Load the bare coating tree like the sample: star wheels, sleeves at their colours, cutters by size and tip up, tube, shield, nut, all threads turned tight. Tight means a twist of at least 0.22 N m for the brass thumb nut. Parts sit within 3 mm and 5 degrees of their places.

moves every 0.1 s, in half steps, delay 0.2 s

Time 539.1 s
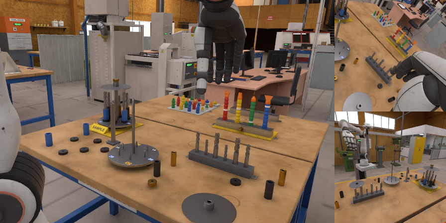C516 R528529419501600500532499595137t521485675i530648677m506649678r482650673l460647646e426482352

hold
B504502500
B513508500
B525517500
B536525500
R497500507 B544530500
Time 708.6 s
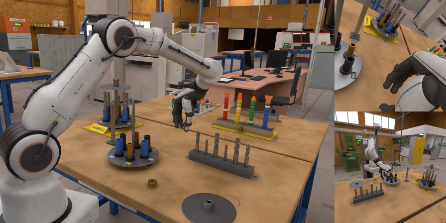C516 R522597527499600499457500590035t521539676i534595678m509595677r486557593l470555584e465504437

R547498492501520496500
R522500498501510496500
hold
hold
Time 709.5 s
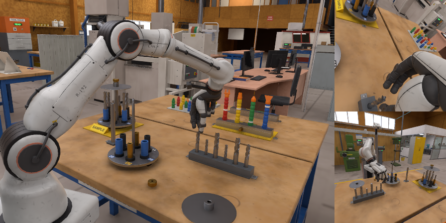C516 R540596524500600500481500598035t521539676i534595678m509595677r486557593l470555584e469506434

R496518499i500494500m500496500
R497532500t500504500i500494500m500496500
R498534499i500494500m500496500
R500526497t500504500i500494499m500496500
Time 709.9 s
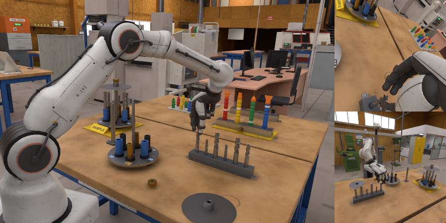C516 R539599524500600500481500598024t521544676i534588678m509590678r486557593l470555584e469506435

R497514498t500504500i499494499m500496500
Rt500504500i500495500m500496500
R498498499t500504500m500496500
Rt500504500i500496500m500496500
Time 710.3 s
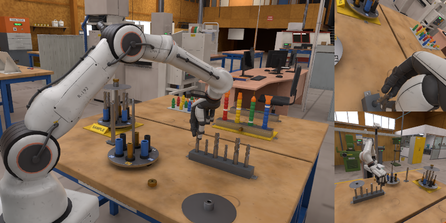C516 R539605524500600500481500598014t521548676i534581678m509585678r486557593l470555584e471508436

Rt500499500i499499500m500496500
Rt500501500i499499500m500501500
Rt501508498i499496499m500498499r500500499l500500499
Rt501516495i499493497m500496497r500500496l501500496
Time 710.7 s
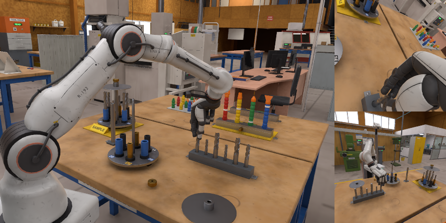C516 R539605524500600500481500598008t521550677i534578678m509581678r486557593l470555584e471508436

Rt501517495i498492497m499493497l501501496
R498488499m499493497r500500496l501501496
R498470499t502515495i498492497m499492497r500500496l501501496
R498452499t502515495i498491497m500491496r500501496
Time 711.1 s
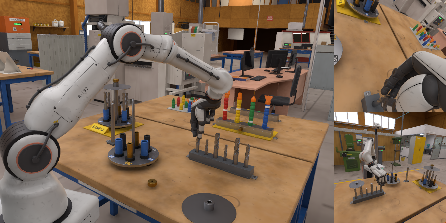C516 R539605524500600500481500598005t521553676i534577678m509582677r486557590l470556581e471508436

R498444499t502516495m500490496r500501496l500501497
R492448501t502517494i498491497r500501496l500501497
R479458504r500501496l500501497
R454460509
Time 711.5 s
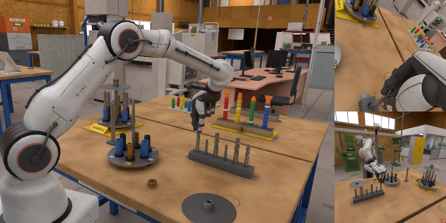C516 R539597524500600500481500598004t521554676i533576678m509581678r486558585l470557577e469506434

R428448514r500501497l500501498
R405438519
R398438518r499502498l500501499
R397442520502500501500
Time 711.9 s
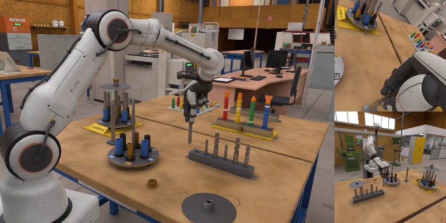C516 R528586527500600500481500598004t521554676i534576678m509581678r486559581l469559573e462500432

R394442520
R396446522
R392448523
R391458521502500501500
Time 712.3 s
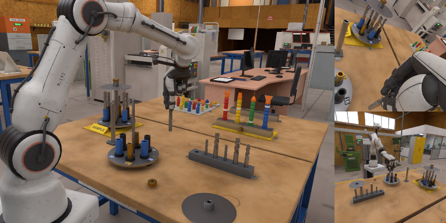C516 R508575531500600501481499598004t521554676i534576678m509581678r485560580l469559572e447491427

R384466520
R383482514502500501500
R384500507
R391518492503500502500
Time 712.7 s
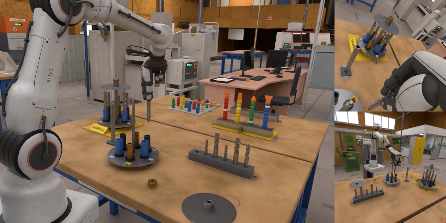C516 R480566537500600502481498598003t521554676i534576678m509581678r485560580l469559572e435486421

R409530476504500501500
R440536462
R465540457502498501500
R486534463
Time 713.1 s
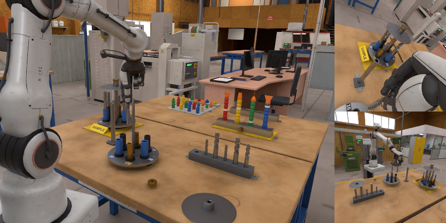C516 R459571535501600503482497598003t521554676i534576678m509581678r485560580l469559572e426483412

R498522483
R501510496
R501502498t502516495i498492497m499489495r500501499
hold
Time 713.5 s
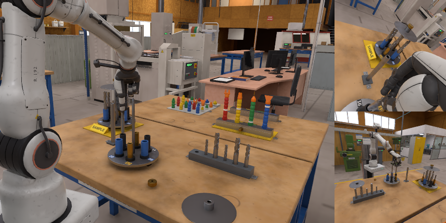C516 R456578529500600504481496598003t521554676i534576678m509581678r485560580l469559572e423482407

hold
hold
R500498500
R499502502
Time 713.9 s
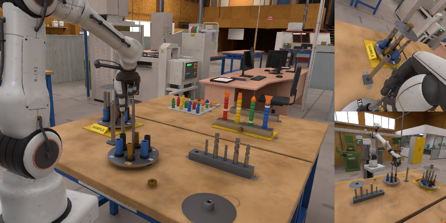C516 R456578529500600504481496598003t521554676i534575678m508581678r486561579l469559572e423482407

R498506499
R500508497
R500508497
R500508497
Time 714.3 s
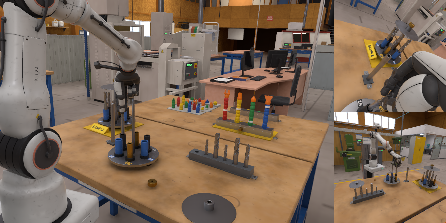C516 R455580529500600504481497598003t521554676i534575678m508581678r486561579l469559572e424482408

R500508497
R501508498t500516494i498493497
R501508498
R500508497
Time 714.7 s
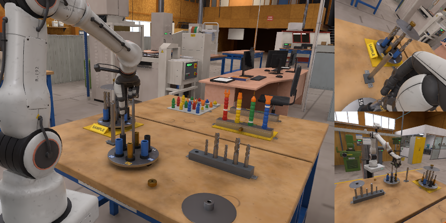C516 R455582529500600504481497598003t521554676i534575678m508581678r486561579l469559572e424482409

R500508497
R498508499
R500508500
R501508498
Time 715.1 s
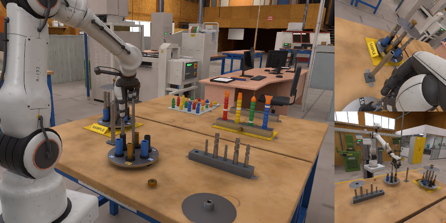C516 R455585529500600503481497598003t521554676i534575678m508581678r486561579l469559572e424482410

R500508497
R500508497
R500508497
R500508497
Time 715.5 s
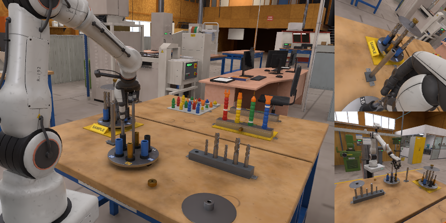C516 R455587529500600503481497598003t521554676i534575678m508581678r486561579l469559572e425482411

R500508497
R501504498
R501500498
hold
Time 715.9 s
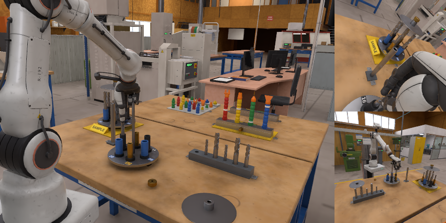C516 R455590529500600503481497598003t521554676i534575678m508581678r486561579l469559572e425483411

hold
Rt500508498i499497499m500494498
Rt500501500i500500501m500499500
R498498499t500499500i500501500m500501500
R498496499t500499500i500502500m500502500
R501480498t500498499i500502499m500502499
R501462498t500498500i500503500m500502500
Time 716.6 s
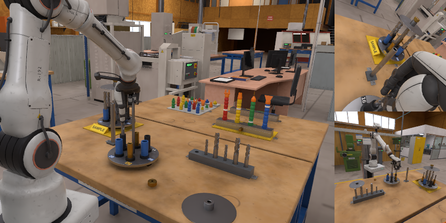C516 R455589529500600504481496598006t521552676i534576678m508582678r486561579l469559572e425483411

R500452500500502500500t500491500i500512500m500509500r500498505l501498503
R501450506500506500500t500489500i500514500m501509500l500498504
R510442526500510500500t501492500m501506500r500496506l501497508
R520436542497514500500r500499508l500499505
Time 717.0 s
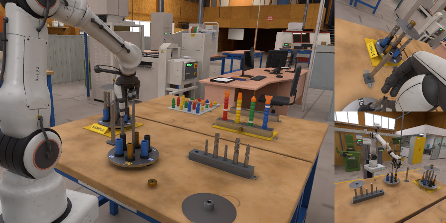C516 R455582530500600504482496598020t521546676i534584678m508589678r486559582l469558574e424482409

R543442545497512500500r500499506l501500503
R567458535r500501505l501500502
R596476518500502500500r500500503l501500502
R608492499r500500503l500500502
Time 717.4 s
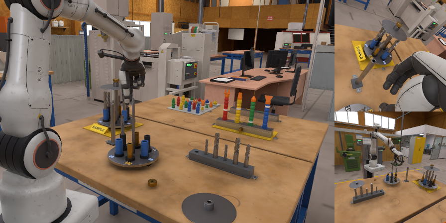C516 R462569538500600502490498600031t522540676i534592678m509592678r486557590l469557580e425483412

R614508486500500500500l500500502
R611520476
R603534470498502499500
R604542466l501499501
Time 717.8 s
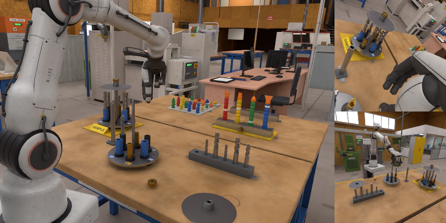C516 R486569538499600501490498600031t522540676i534592678m509592678r486557594l469556583e434485421

R598548463
R595552461
R594556463498502499500
R594558463
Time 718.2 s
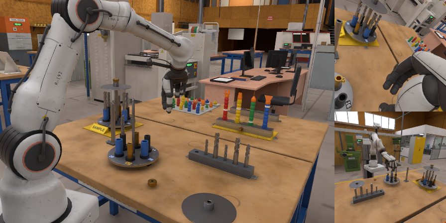C516 R508579531499600501491499600031t522540676i534592678m509592678r486557594l470555584e444489425

R593558464500498497500
R590556464500496497500
R593556467498492499500
R589550472500490500500
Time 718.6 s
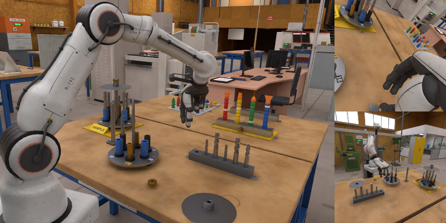C516 R529592523500600500490500600031t522540676i534592678m509592678r486557594l470555584e457496429

R572538481501488498500
R546520491501490498500
R522506495500494497500
hold
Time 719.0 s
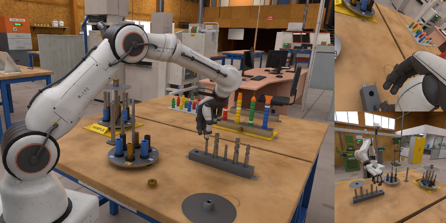C516 R547602518499600500482500598031t522540676i534592678m509592678r486557594l470555584e472508433

hold
hold
hold
hold
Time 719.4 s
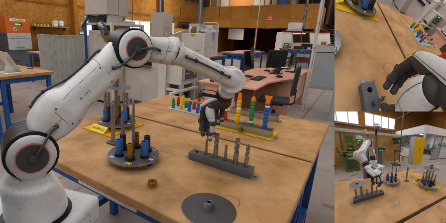C516 R549602517500600500481500598031t522540676i534592678m509592678r486557594l470555584e475511433

R497496500
R496496502
hold
hold
hold
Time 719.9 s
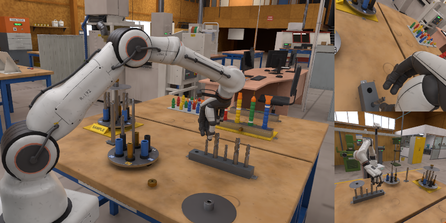C516 R548602518500600500481500598031t522540676i534592678m509592678r486557594l470555584e475510434

R500506497t500504501i500497501m500495500
R498514496
R497528498t500505500i500495500m500495500
R498534499t500506500i500493500m500495500
R498532499t500506500i500494500m500495500
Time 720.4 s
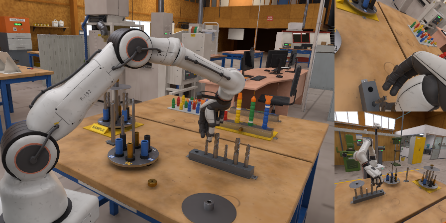C516 R549604518500600500481500598025t522543677i534590678m509589678r486557594l470555584e475511434

R497522498t500505500i500494500m500494500
Rt500506500i500493500m500494500
R498500499t499506500i500494500m500494500
Rt499505500i500493500m500494500
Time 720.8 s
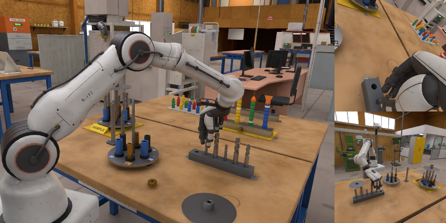C516 R548611518500600500481500598010t522550677i534582678m509581678r486557594l470555584e477513435

Rt500502499i500498499m500499499
Rt501506497i499497498m500498498r500500499l500500499
Rt501511496i498496498m500496497r500500496l501501496
Rt501509497
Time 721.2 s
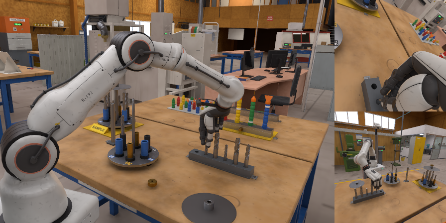C516 R549611518500600500481500598002t521553677i534576678m509578678r486557594l470555584e477513435

Rr500500496l501501496
R498492499r500500496l501501497
R498478499r500500496l501501497
R498460499r500501496l500501497
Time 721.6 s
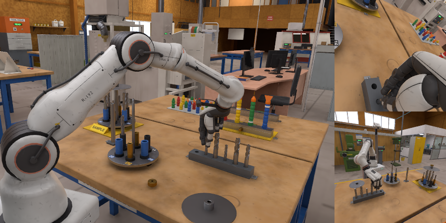C516 R548611518500600500481500598001t522555676i533576678m509577678r486557589l470557580e477513435

R498452499r500501496l500501497
R496450499500498500500
R487458500500494500500t501510497i499495498m499495498r499501496l500501497
R472466503500490500500t501511497i499494498
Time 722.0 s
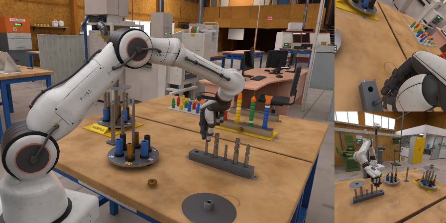C516 R549605518500600500481500598001t522555676i533576678m509577678r486558585l470558576e475511434

R445468507500482500500r499501497l500501498
R419460512502472501500t501511497m500495498r500502498
R402454514500466503500t501511496m500494497
R393454515500466503500i498494497r500502499
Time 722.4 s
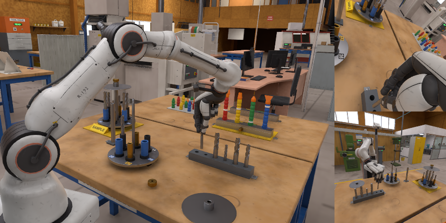C516 R540596519501600501470500595000t522556676i534576678m508577678r486559580l469559573e472507433

R389454517500466503500
R391456515502468504500
R385462516503470505500
R385472516502472504500
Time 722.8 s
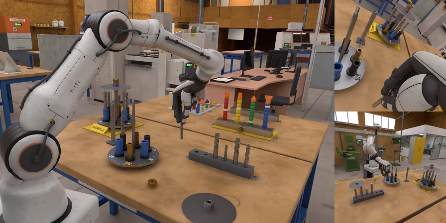C516 R518587523500600502447499585000t522557676i534576678m509577678r486561580l469559572e462500433

R385480518501472506500
R384488523501472506500
R388498531499476504500
R393504537500482503500
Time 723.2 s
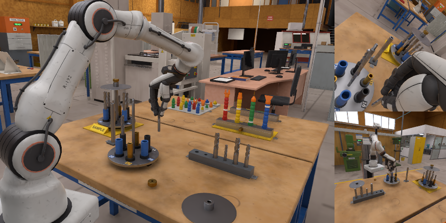C516 R496581526499600503432497574000t522557676i534576677m509577678r486561580l469559572e452495432

R418508535500488503500
R442510528
R470512515
R489512504
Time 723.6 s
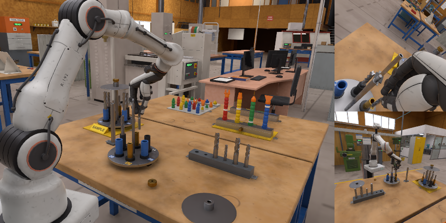C516 R473583535497600502422496563000t522557676i534576678m509577678r486561580l469559572e446493435

R500506497
R500500497502500501500
R500498497
hold
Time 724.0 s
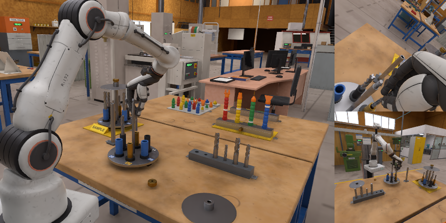C516 R471585536496600503422495563000t522557676i534576677m509577678r486561580l469559572e445494436

hold
hold
R501498498
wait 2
R500498497
hold
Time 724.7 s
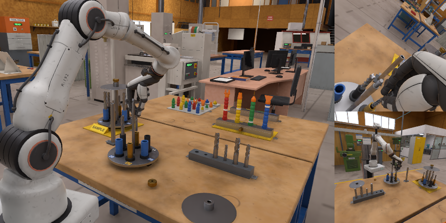C516 R471585536496600503422495563000t522557676i534576677m509577678r486561580l469559572e445494436

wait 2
R500500497
R501502498
R500506500
R498508499
R498508496
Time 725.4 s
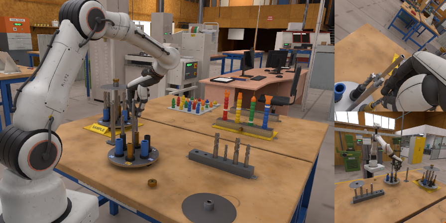C516 R471586536496600503422495563000t522557676i534576677m509577678r486561580l469559572e445494436

R500506497
R500506497
R498508499
R498508499
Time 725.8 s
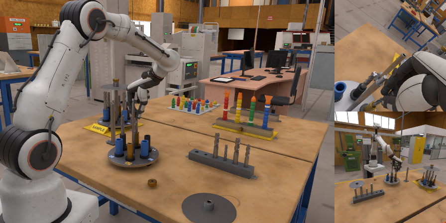C516 R471588536496600503422495563000t522557676i534576677m509577678r486561580l469559572e446494436

R500508497
R500508497
R500508497
R500508497
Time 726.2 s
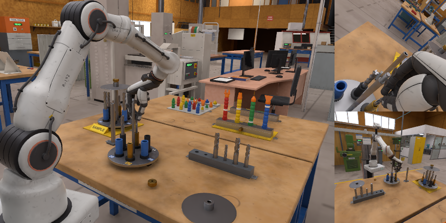C516 R471590536496600503422495563000t522557676i534576677m509577678r486561580l469559572e446495437

R501506498
R500506500
R498508499
R498508499
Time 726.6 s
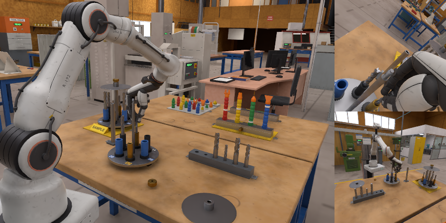C516 R471593536496600503422495563000t522557676i534576677m509577678r486561580l469559572e446495437

R500508497
R500508497
R500508497
R500506497
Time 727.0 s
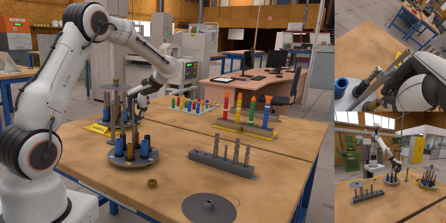C516 R471595536496600503422495563000t522557676i534576677m509577678r486561580l469559572e447495438

R500504497
hold
hold
Ri499494499
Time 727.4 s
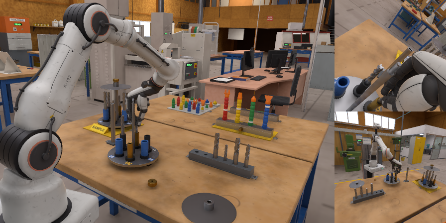C516 R471597536496600503422495563000t522557676i534576677m509577677r486561580l469559572e447496438

Rt500503499i499500500m500500499r500499502l501499502
R498496499t500490500i501513501m500511500r500498505l501497508
R498492499t499481501i501516501m500515500r500497511l501498506
R498476499t499481501i500511499m500517501r500498507l501498509
R500462497i499510500
R502460497500506500500m500504500r500500503l500499504
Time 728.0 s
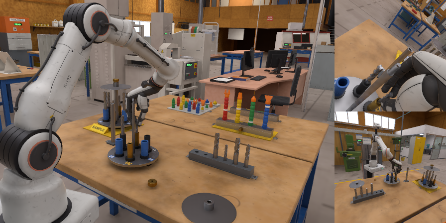C516 R471596536496600503422495563018t522548676i534586679m509587677r486558586l470557579e447496438

R511462493500514500500i500505500
R533458478498526499500r500500503
R562452465498538499500r500500502
R589462456498548499500
